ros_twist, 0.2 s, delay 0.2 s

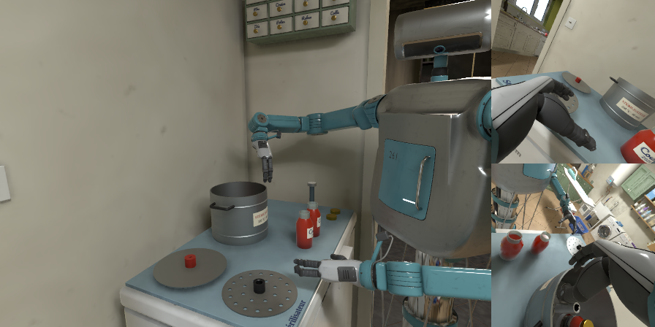R 433 -345 235, 0 -1 -100, 9 100 -1, 54, tips 15 12 124, 24 81 125, 6 81 125. L 380 23 84, 13 -95 -28, -99 -13 0, 95, tips 15 8 124, 21 -101 125, 4 -102 125. Base. Camera 665 720 504, -14 -97 -19, -99 15 -4

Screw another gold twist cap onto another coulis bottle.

right_twist: {linear: {x: -0.015, y: 0.004, z: -0.002}, angular: {x: 0.01, y: 0.00, z: 0.04}}
right_gripper: {position: 0.054}
right_thumb: {thumb_x: 0.000, thumb_y: 0.000, thumb_z: 0.000}
right_index: {index_x: 0.000, index_y: 0.000, index_z: 0.000}
right_middle: {middle_x: 0.000, middle_y: 0.000, middle_z: 0.000}
left_twist: {linear: {x: 0.000, y: 0.000, z: 0.000}, angular: {x: 0.00, y: 0.00, z: 0.00}}
left_gripper: {position: 0.095}
left_thumb: {thumb_x: 0.000, thumb_y: 0.000, thumb_z: 0.000}
left_index: {index_x: 0.000, index_y: 0.000, index_z: 0.000}
left_middle: {middle_x: 0.000, middle_y: 0.000, middle_z: 0.000}
cmd_vel: {linear: {x: 0.000, y: 0.000}, angular: {z: 0.00}}
